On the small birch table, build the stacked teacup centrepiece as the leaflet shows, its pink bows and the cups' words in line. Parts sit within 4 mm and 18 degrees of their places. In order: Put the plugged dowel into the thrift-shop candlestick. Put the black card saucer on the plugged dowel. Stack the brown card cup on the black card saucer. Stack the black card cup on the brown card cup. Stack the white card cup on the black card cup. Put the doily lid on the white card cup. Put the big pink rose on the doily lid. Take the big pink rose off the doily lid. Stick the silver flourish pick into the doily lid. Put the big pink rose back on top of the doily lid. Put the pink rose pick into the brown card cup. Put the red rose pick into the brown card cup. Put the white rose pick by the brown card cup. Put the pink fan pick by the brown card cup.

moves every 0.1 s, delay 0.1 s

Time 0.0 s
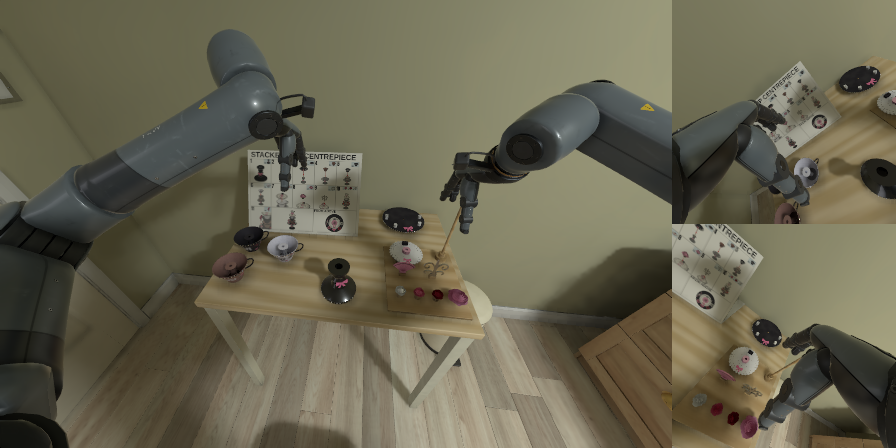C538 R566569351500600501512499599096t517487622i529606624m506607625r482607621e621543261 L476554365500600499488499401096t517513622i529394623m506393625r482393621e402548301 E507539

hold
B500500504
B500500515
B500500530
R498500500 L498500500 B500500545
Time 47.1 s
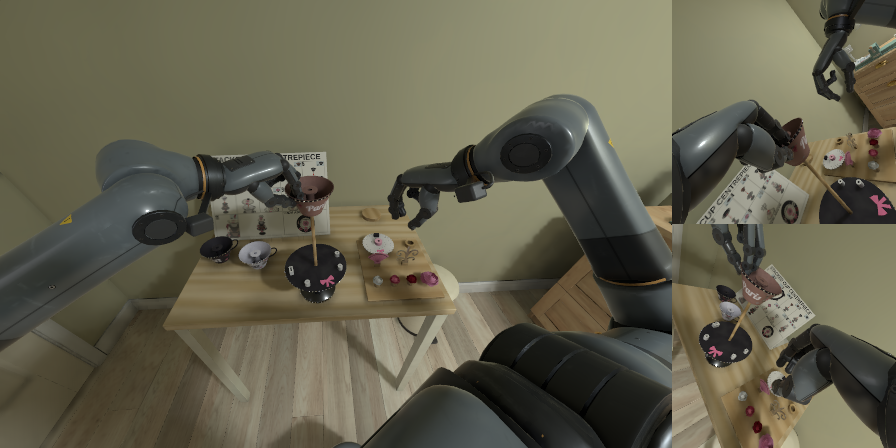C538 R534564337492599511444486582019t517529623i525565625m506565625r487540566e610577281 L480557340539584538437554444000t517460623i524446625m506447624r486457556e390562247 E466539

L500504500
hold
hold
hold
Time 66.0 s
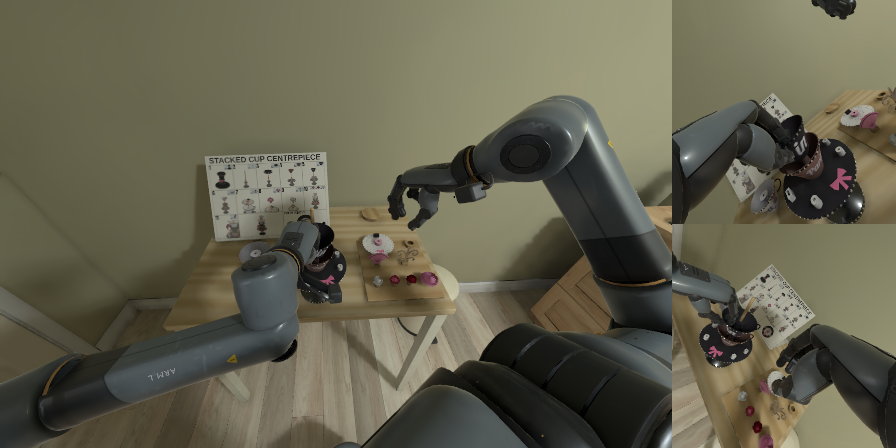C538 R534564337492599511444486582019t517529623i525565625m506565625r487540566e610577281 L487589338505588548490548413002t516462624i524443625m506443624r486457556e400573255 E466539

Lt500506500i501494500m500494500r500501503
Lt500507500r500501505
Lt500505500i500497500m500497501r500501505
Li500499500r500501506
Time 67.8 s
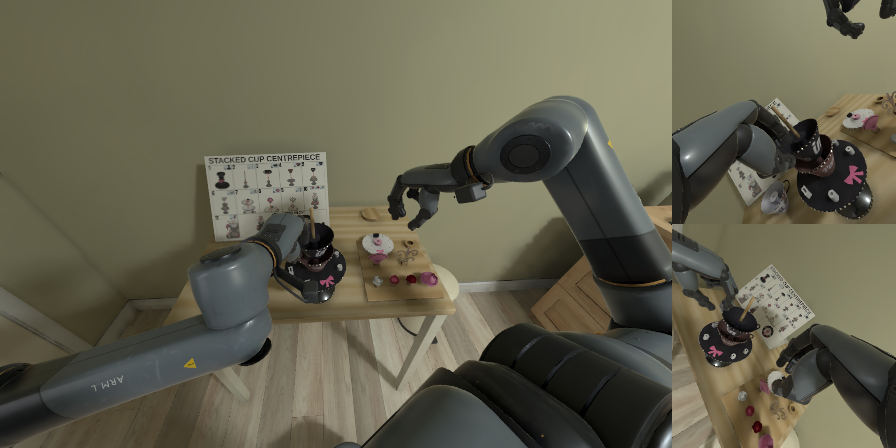C538 R534564337492599511444486582019t517529623i525565625m506565625r487540566e610578281 L477581334509588547483548414015t516469624i525437625m506437625r487460566e388568242 E466539

L457518513501512499500i500499500
L461525520500512500500i500499500m500498500
L463529524500513500500
L463530525501513499500t500501500i500499500e494482494
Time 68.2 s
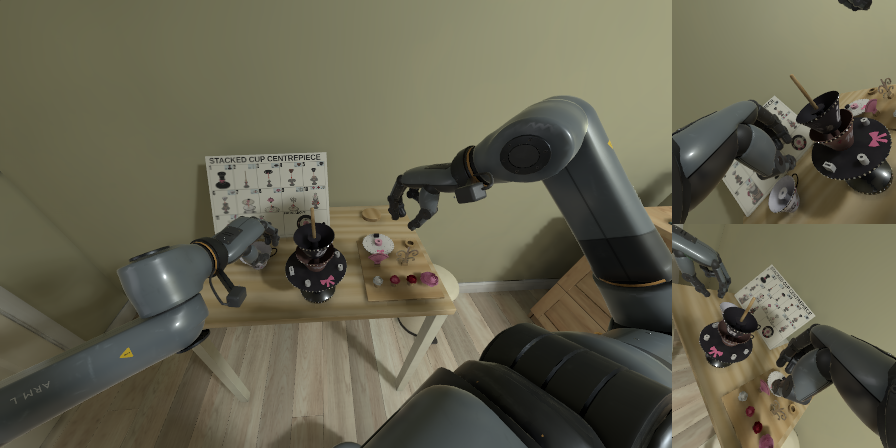C538 R534564337492599511444486582019t517529623i525565625m506565625r487540566e610578281 L459590341518587545467549419018t516470624i525436625m506436625r487460566e382566231 E466539

L463529524501512499500
L464529524501512499500
L465529524501512499500
L464527525501511499500
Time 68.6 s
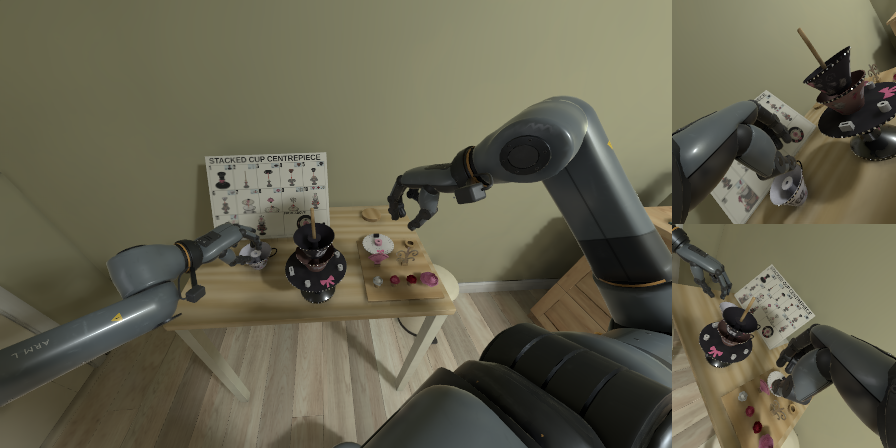C538 R534564337492599511444486582019t517529623i525565625m506565625r487540566e610578281 L444604351528586542453550428020t516471624i525435625m506435625r487460566e383550238 E466539

L464524524501511499500
L470523519500510500500
L479517513500507500500
L488510507500504500500
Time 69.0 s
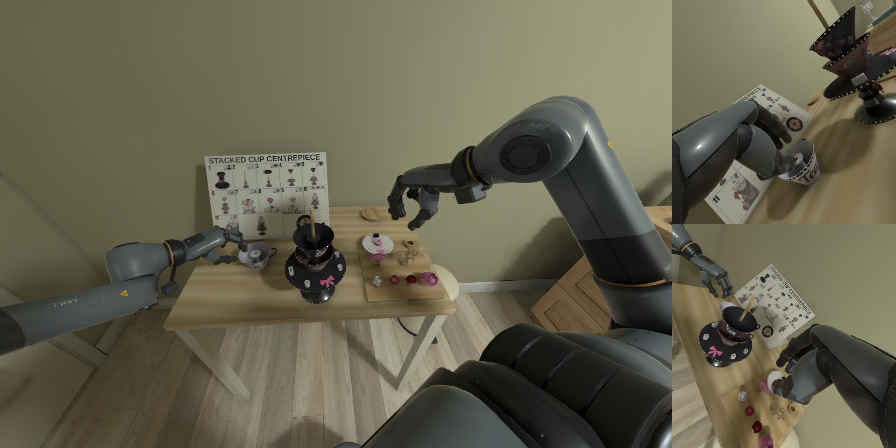C538 R534564337492599511444486582019t517529623i525565625m506565625r487540566e610578280 L430615361535586538442551436020t516471624i525435625m506435625r487460566e393544252 E466539

hold
L499501500
hold
hold
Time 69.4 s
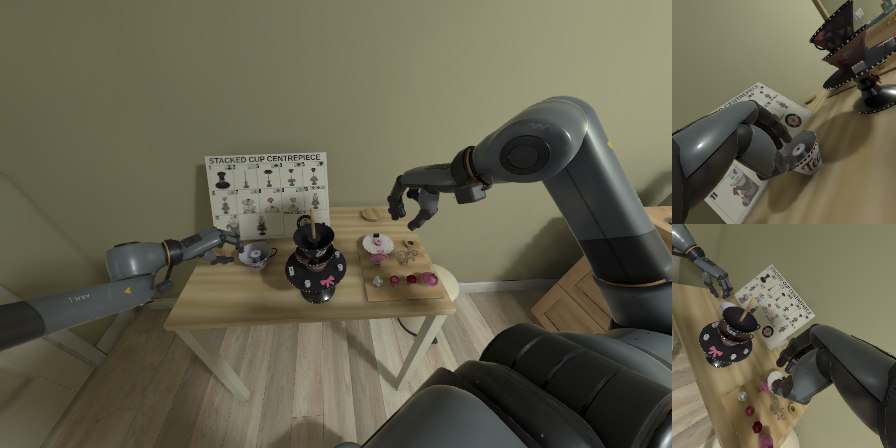C538 R534564337492599511444486582019t517529623i525565625m506565625r487540566e610578281 L428616362536586537441551438020t516471624i525435625m506435625r487460566e394546253 E466539

L501505501
L502511502
L503517504
L502520505
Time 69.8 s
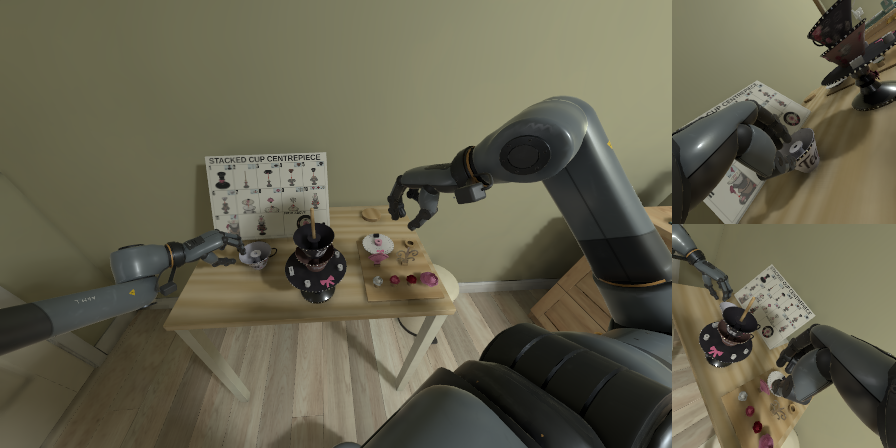C538 R534564337492599511444486582019t517529623i525565625m506565625r487540566e610578281 L428621363536586537441551438020t516471624i525435625m506435625r487460566e395549255 E466539

L504519505
L504515504
L503510503501500501500
L502506502
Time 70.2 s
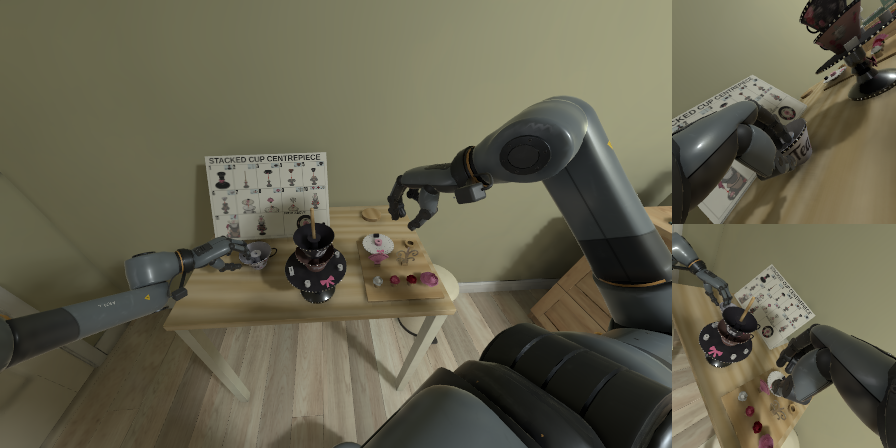C538 R534564337492599511444486582019t517529623i525565625m506565625r487540566e610578281 L430628365535586537441551438020t516471624i525435625m506435625r487460566e398555257 E466539

L501502501500500500500
hold
L500500500
Lt501497500i500503500m500504500
L500500500t501495500i500505500m500506500
Lt500495500m500506500
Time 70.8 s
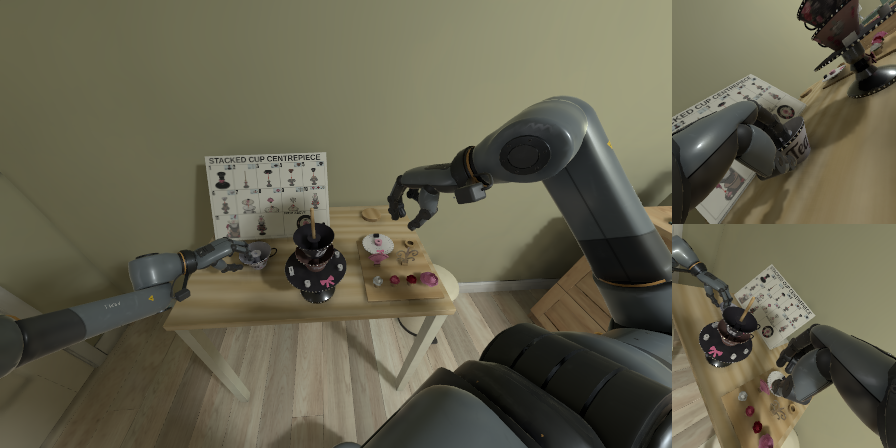C538 R534564337492599511444486582019t517529623i525565625m506565625r487540566e610578281 L430628365535586537441551438017t517470624i525437625m506437625r487460566e398556258 E466539

Lt500495500i500505500m500506499
Lt500496500i500505500m500506499
Lt500496500i500505500m500506500
Lt500495500i499505500m500505500
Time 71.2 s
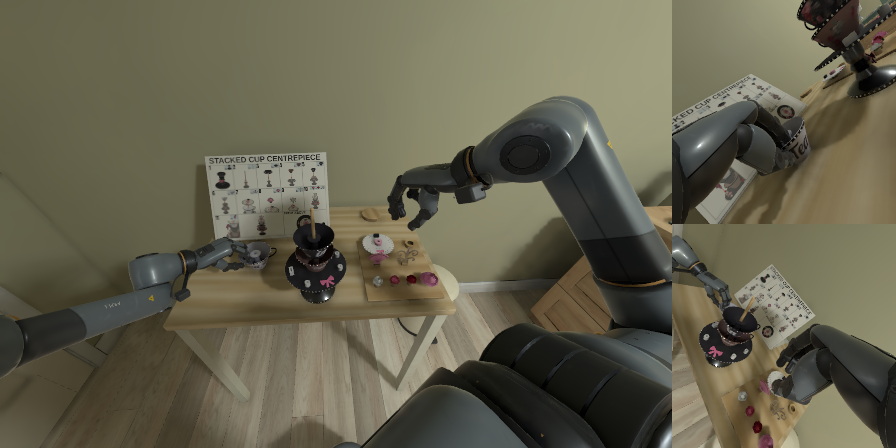C538 R534564337492599511444486582019t517529623i525565625m506565625r487540566e610578281 L430628365535586537441551438005t517464624i524443625m506444624r487460566e398556258 E466539

Lt500499500m500501500
Lt502484494i499507497m500506496r500500499
Lt504470485i499514493m500513491r500500497
Lt506460477i498519490m500519488
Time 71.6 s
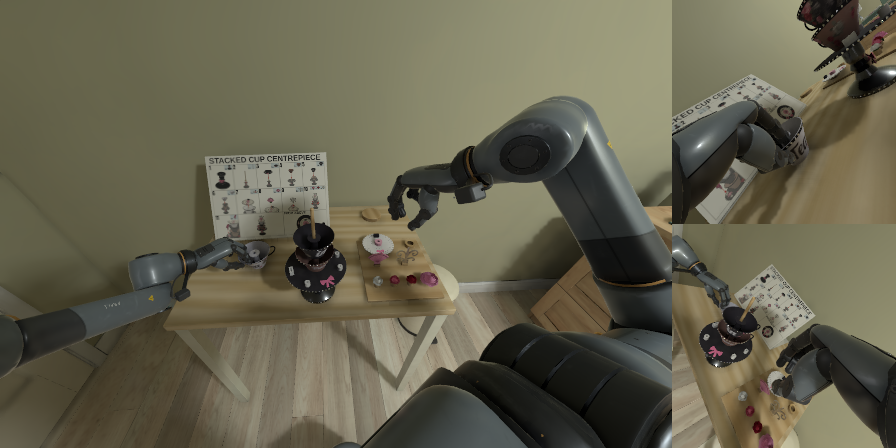C538 R534564337492599511444486582019t517529623i525565625m506565625r487540566e610578281 L430628365535586537441551438000t517463624i524445625m506446624r487460566e398556258 E466539

Li498520490r500500497
Lt506463479i498521490r500500497
hold
Lr500500497
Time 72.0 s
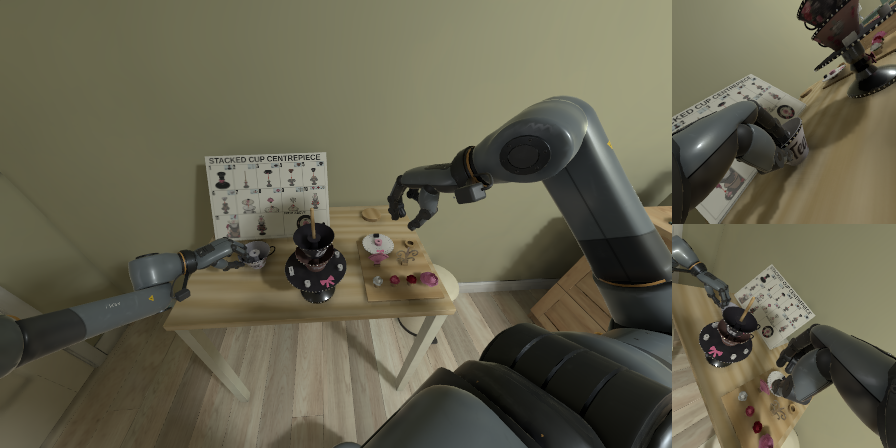C538 R534564337492599511444486582019t517529623i525565625m506565625r487540566e610578281 L430628365535586537441551438000t516461623i524445625m506446624r487459562e398556258 E466539

L500499500
L500494500r500499497
L501488500
L504478498500498500500
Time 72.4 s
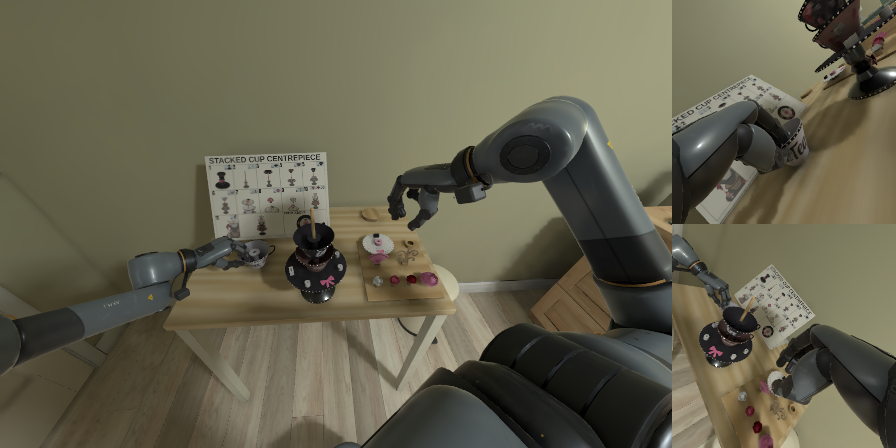C538 R534564337492599511444486582019t517529623i525565625m506565625r487540566e610578281 L430626365535586537441551438000t516461623i524445625m506446624r487459558e398554257 E466539

L508469495500495500500r500499498
L515462492500491500500
L523458489500488500500
L528456486500487500500
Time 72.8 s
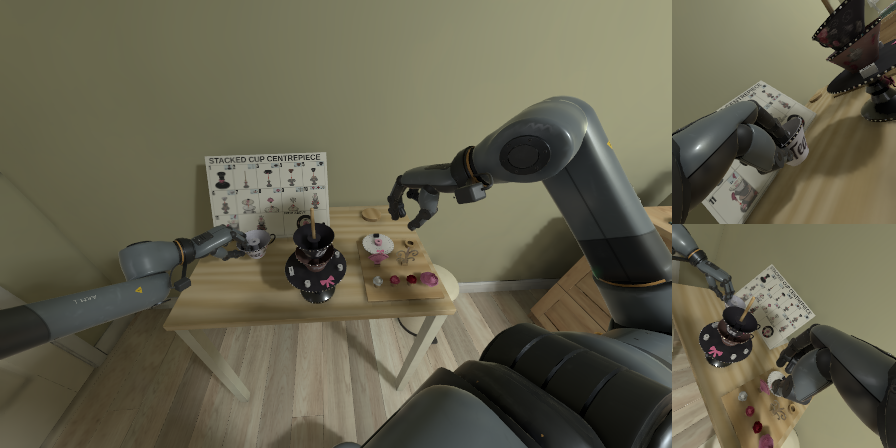C538 R534564337492599511444486582019t517529623i525565625m506565625r487540566e610578281 L437610362530586542449551431000t516461623i524445625m506446624r486458556e389546247 E466539

L528457485500487500500
L525456486500487500500e489541475
L524455487500486500500e497528488
L525454488500486500500
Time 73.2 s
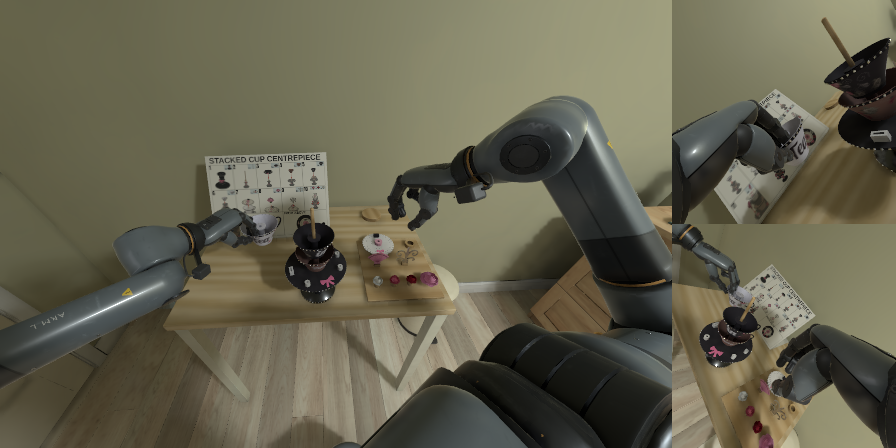C538 R534564337492599511444486582019t517529623i525565625m506565625r487540566e610578281 L448590356521586546464551422000t516461623i524445625m506447624r486458556e384560237 E466539

L527455488500486500500
L527456487500486500500
L527456487501486500500
L527456488500486500500
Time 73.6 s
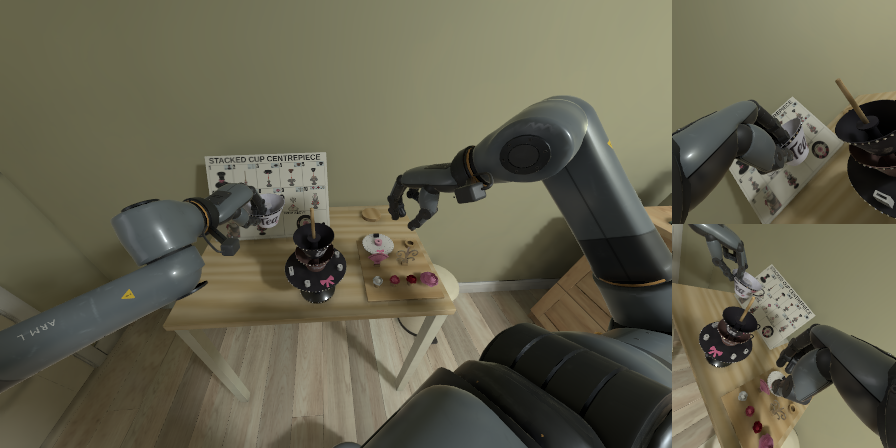C538 R534564337492599511444486582019t517529623i525565625m506565625r487540566e610577281 L459570350511586550482552416000t516461623i524445625m506446624r486458556e386560242 E466539

L528456487500486500500e516475529
L529459487500487501500e518471529
L532463485500488501500e522472529
L538477482500492500500e524479527
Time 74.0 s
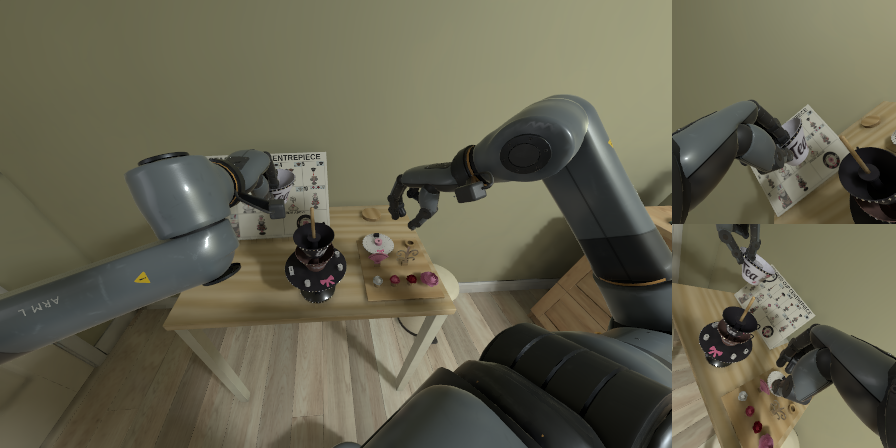C538 R534564337492599511444486582019t517529623i525565625m506565625r487540566e610577281 L471552344500586552499552414000t516461623i524445625m506446624r486458556e394549254 E466539

L542491480500496500500e526487525
L537498482e523491520
L529500486e516493514
L516500491
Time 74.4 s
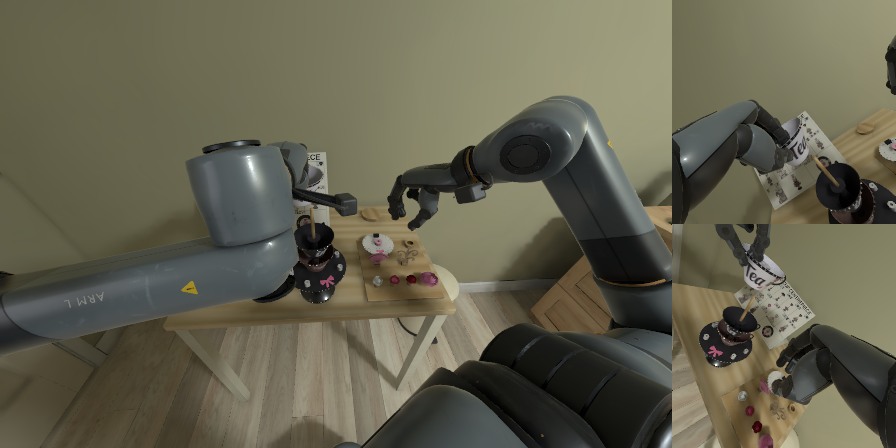C538 R534564337492599511444486582019t517529623i525565625m506565625r487540566e610577281 L487550336498585552503552415000t516461623i524445625m506447624r486458556e403545263 E466539

L505500497499500500500
hold
hold
L499501502500503500500
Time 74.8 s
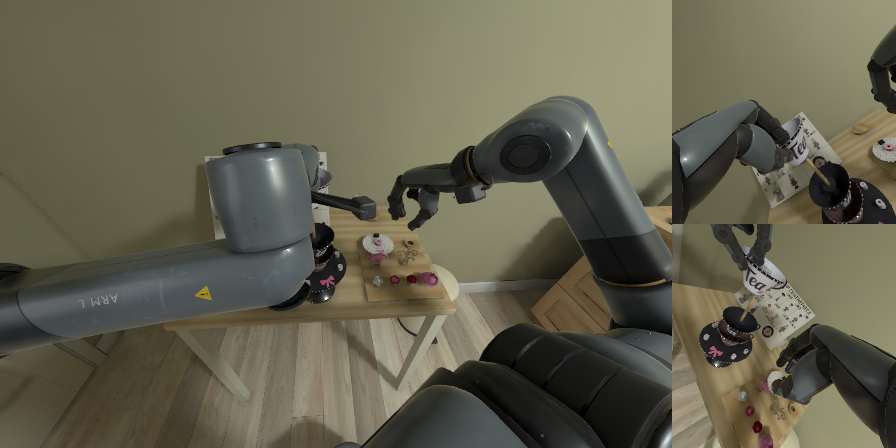C538 R534564337492599511444486582019t517529623i525565625m506565625r487540566e610578281 L488550336498586551503551414000t516461623i524445625m506447624r486458556e405544263 E466539

L499503504500506501500
L498505506501507501500
L498506506501507500500
L499507504500505500500
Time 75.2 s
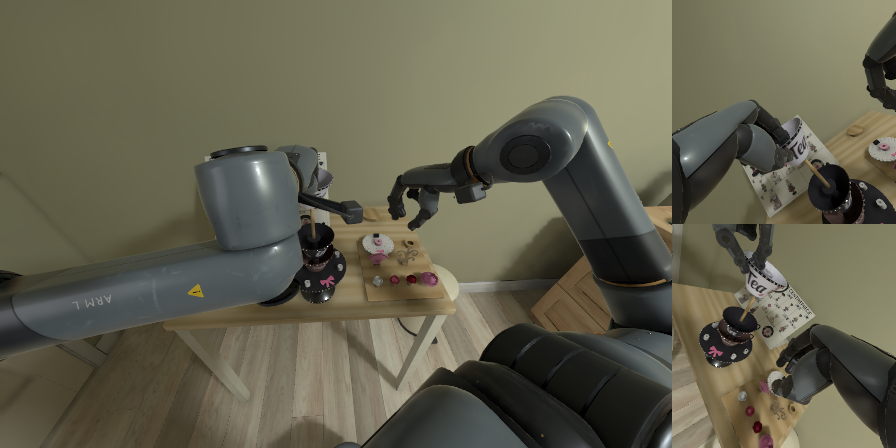C538 R534564337492599511444486582019t517529623i525565625m506565625r487540566e610578281 L488552338503586552494552415000t516461623i524445625m506447624r486458556e402547261 E466539

L500506501
L500504500
hold
hold
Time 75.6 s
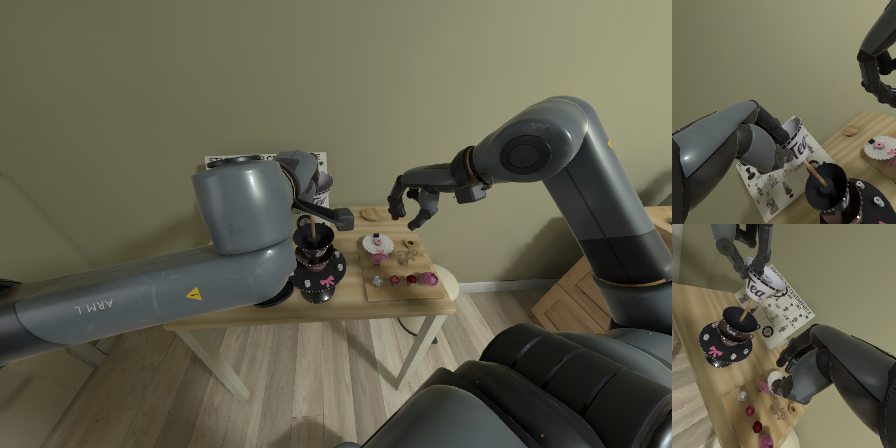C538 R534564337492599511444486582019t517529623i525565625m506565625r487540566e610578281 L488554338503586551492552415000t516461623i524445625m506447624r486458556e401548261 E466539

Lt507464480i498522489r500499500
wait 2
L501501500
L501502500
L500502500499500500500
L500502500
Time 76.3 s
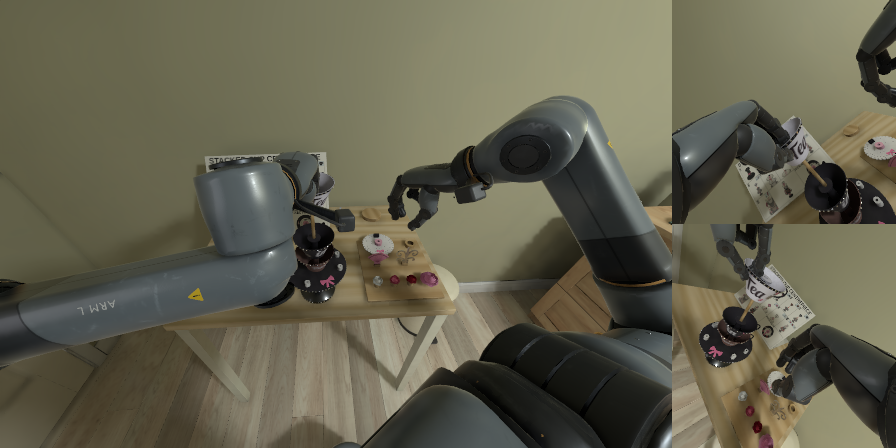C538 R534564337492599511444486582019t517529623i525565625m506565625r487540566e610578281 L488554338503586551493551415000t517461623i524445625m506447624r486457556e401548261 E466539

L500503499
L500504499
L500504500
L500504500
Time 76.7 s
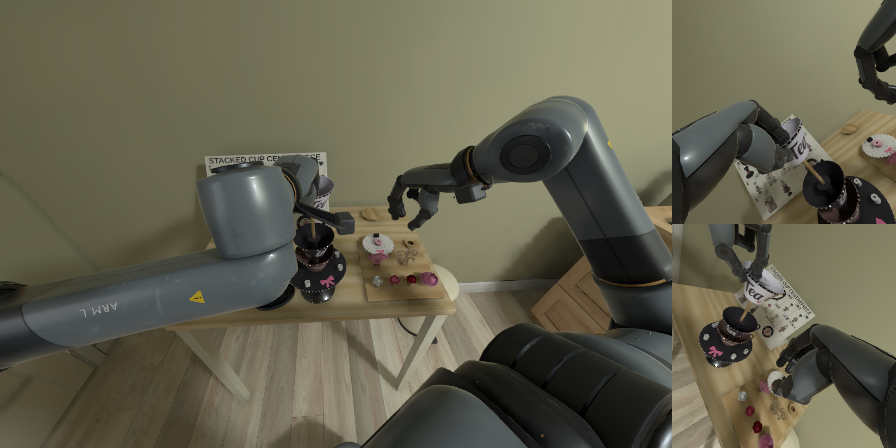C538 R534564337492599511444486582019t517529623i525565625m506565625r487540566e610578281 L488556338503586551493551414000t517461623i524445625m506447624r486457556e401549261 E466539

L500505500
L500504500
L500502500
hold
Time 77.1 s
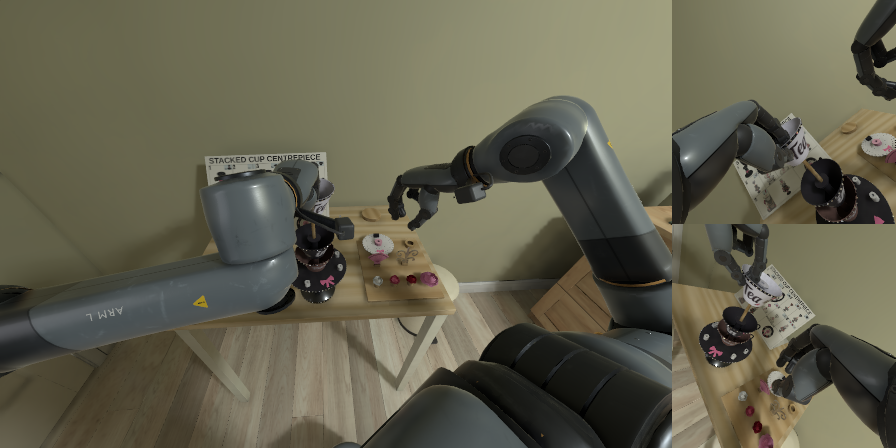C538 R534564337492599511444486582019t517529623i525565625m506565625r487540566e610578281 L488558338503586551492551414000t517461623i524445625m506447624r486457556e401550261 E466539

hold
L500504499
L500509499500500501500
L500516500
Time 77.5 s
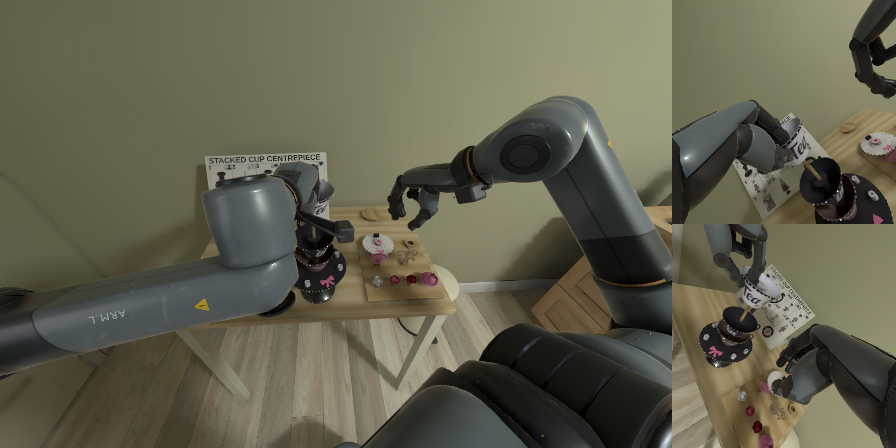C538 R534564337492599511444486582019t517529623i525565625m506565625r487540566e610578281 L488560338503586551492551414000t517461623i524445625m506447624r486457556e401551261 E466539

L500522500e498508498
L500525500
L500525500
L500519500
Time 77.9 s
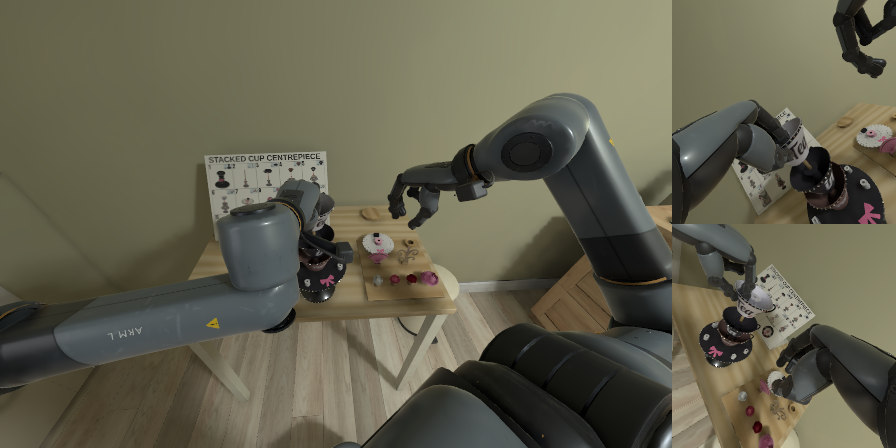C538 R534563337492599511444486582019t517529623i525565625m506565625r487540566e610577281 L488569338503586551492551414000t517461623i524445625m506447624r486457556e400555260 E466539

L500511500500500501500
L500505500
hold
hold
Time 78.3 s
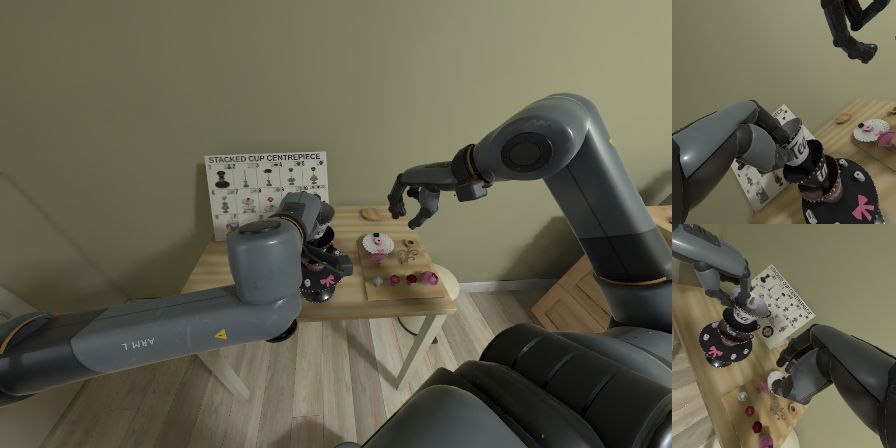C538 R534563337492599511444486582019t517529623i525565625m506565625r487540566e610577281 L488572338502586551492551414000t517461623i524445625m506447624r486457556e401557260 E466539

L499501500
L499503500501500499500
L498506500
L498508500
L499507501
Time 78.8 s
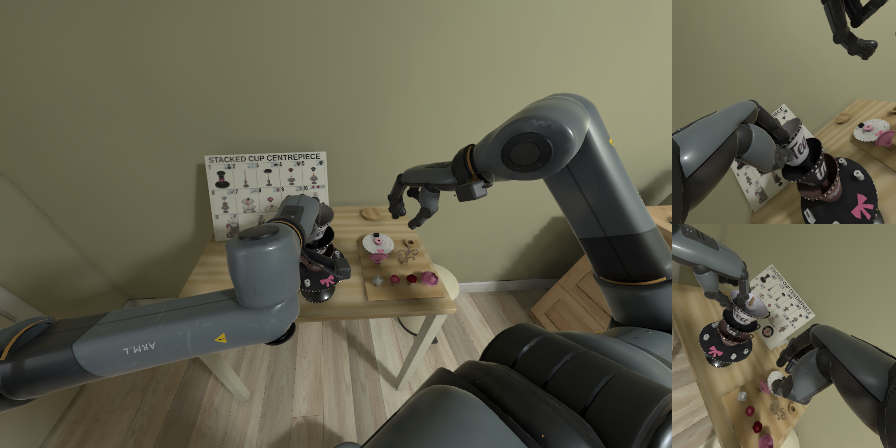C538 R534563337492599511444486582019t517529623i525565625m506565625r487540566e610577281 L488575338503586552492552415000t517461623i524445625m506447624r486457556e400559259 E466539

L500506501
hold
hold
hold
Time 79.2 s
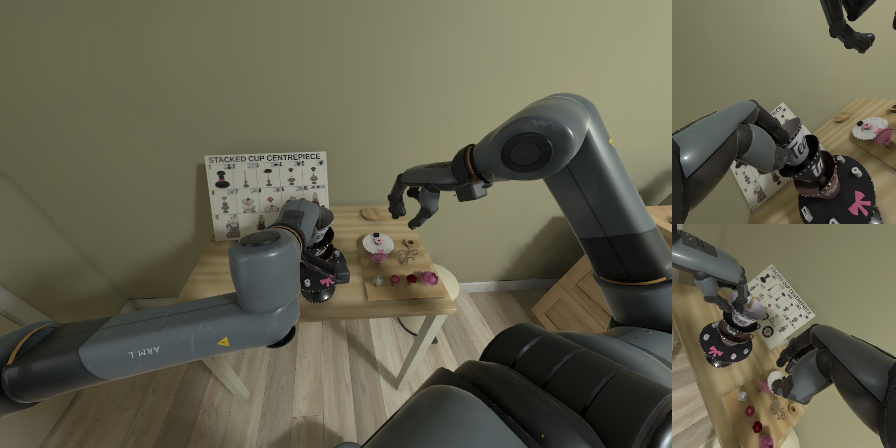C538 R534563337492599511444486582019t517529623i525565625m506565625r487540566e610577281 L488576339503586551492551415000t517461623i524445625m506447624r486457556e400560259 E466539

Lt503481492i499512495m500510495
Lt500499500i500501500m500501500
Lt500501500i500499500m500499500
Lt500501500i500498500m500498500
Lt500501499i500498499m500498499
